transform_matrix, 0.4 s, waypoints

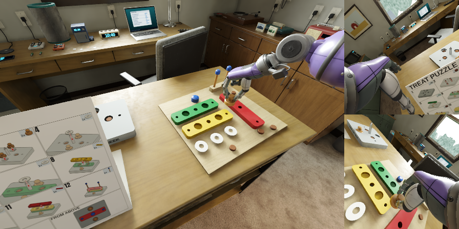R 457 -437 104, 0 0 -100, 92 40 0, 16, tips 15 31 124, 24 61 125, 6 62 125, -10 43 56. L 453 398 348, 0 0 -100, -100 0 0, 96, tips 15 12 123, 21 -106 124, 4 -106 125, -13 -107 122. Base. Head -27 45. Camera 178 -37 442, 62 -32 -71, -46 -89 0
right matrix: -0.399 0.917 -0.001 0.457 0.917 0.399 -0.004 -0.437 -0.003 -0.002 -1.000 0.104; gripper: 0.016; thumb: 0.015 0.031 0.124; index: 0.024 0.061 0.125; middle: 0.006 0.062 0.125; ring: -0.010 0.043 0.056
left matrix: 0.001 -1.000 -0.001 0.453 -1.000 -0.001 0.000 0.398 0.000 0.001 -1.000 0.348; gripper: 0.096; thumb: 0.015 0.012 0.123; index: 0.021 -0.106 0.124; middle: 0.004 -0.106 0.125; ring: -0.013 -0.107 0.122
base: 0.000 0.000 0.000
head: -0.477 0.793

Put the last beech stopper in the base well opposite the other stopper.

right matrix: -0.438 0.899 0.000 0.522 0.899 0.438 0.004 -0.304 0.004 0.002 -1.000 0.113; gripper: 0.001; thumb: 0.016 0.047 0.119; index: 0.023 0.054 0.123; middle: 0.006 0.054 0.122
left matrix: 0.001 -1.000 -0.001 0.453 -1.000 -0.001 -0.001 0.398 0.001 0.001 -1.000 0.348
